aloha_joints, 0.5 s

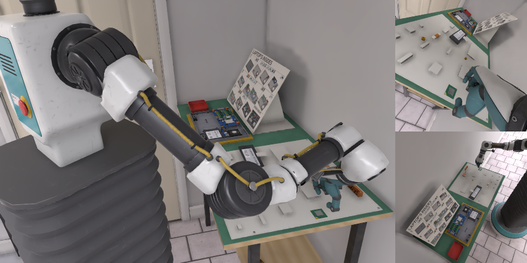R joints 15 43 76 75 -78 -67, 440 -438 48, 1 0 -100, 58 81 1, 26, tips 16 18 107, 16 76 107, 6 44 74, -10 40 66, -21 39 59. Torso joints 436. Base. Camera -260 -703 642, 61 65 -46, 70 -71 -7
[0.255, 0.754, 1.327, 1.315, -1.358, -1.163, 0.27, 0.016, 0.018, 0.107, 0.016, 0.076, 0.107, 0.006, 0.044, 0.074, -0.010, 0.040, 0.066, -0.021, 0.039, 0.059, 0.436, 0.000, 0.000, 0.000]

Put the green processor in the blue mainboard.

[0.252, 0.717, 1.276, 1.316, -1.329, -1.215, 0.28, 0.017, 0.019, 0.107, 0.016, 0.076, 0.107, 0.007, 0.044, 0.074, -0.010, 0.040, 0.065, -0.021, 0.040, 0.059, 0.436, 0.000, 0.000, 0.000]
